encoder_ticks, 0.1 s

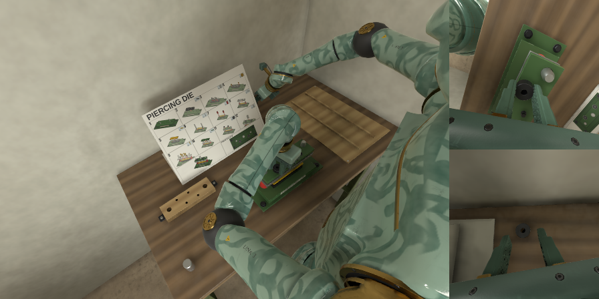R joints 84 45 -117 67 -123 33 -138, 634 -394 55, 56 -5 -83, -8 -100 0, 42. L joints 60 -2 -75 97 108 -137 -135, 344 -74 135, 0 0 -100, 100 -8 0, 25. Torso joints 389. Base. Camera 156 298 779, 46 -41 -79, -77 -63 -12
3006,2560,722,2806,653,2418,476,42,2735,2031,1196,3150,3271,494,516,25,389,0,0,2048

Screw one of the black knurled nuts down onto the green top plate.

3005,2560,722,2806,653,2417,476,42,2718,2024,1214,3149,3277,460,300,0,389,0,0,2048
